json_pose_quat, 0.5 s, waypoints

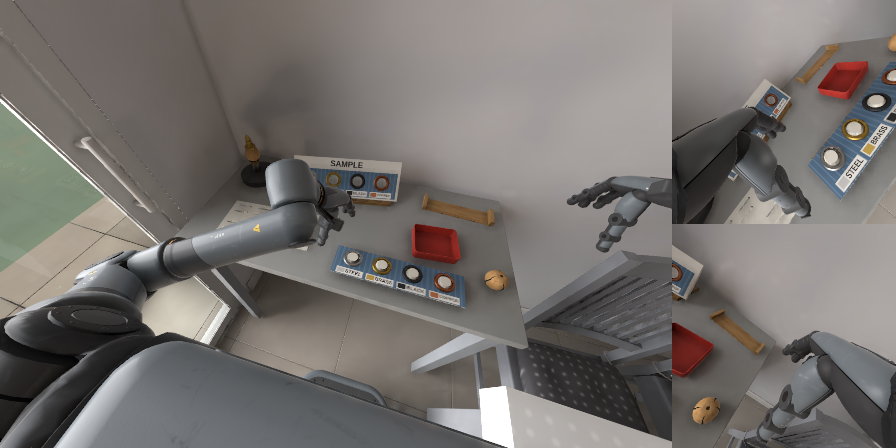R 533 -396 252, -1 1 -100, 100 -3 -1, 96, tips 17 -13 122, 29 106 123, 6 107 124, -18 107 121. L 460 112 161, -1 0 -100, -95 33 0, 96, tips 17 13 122, 29 -105 124, 6 -107 124, -13 -40 67. Base. Camera 123 20 595, 61 17 -78, 26 -96 0
{"right": {"position": [0.533, -0.396, 0.252], "rotation": [0.005, -0.718, -0.696, 0.000], "gripper": 0.096, "thumb": [0.017, -0.013, 0.122], "index": [0.029, 0.106, 0.123], "middle": [0.006, 0.107, 0.124], "ring": [-0.018, 0.107, 0.121]}, "left": {"position": [0.460, 0.112, 0.161], "rotation": [0.002, 0.580, -0.814, -0.002], "gripper": 0.096, "thumb": [0.017, 0.013, 0.122], "index": [0.029, -0.105, 0.124], "middle": [0.006, -0.107, 0.124], "ring": [-0.013, -0.040, 0.067]}, "base": [0.000, 0.000, 0.000]}

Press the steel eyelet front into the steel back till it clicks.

{"done": true}
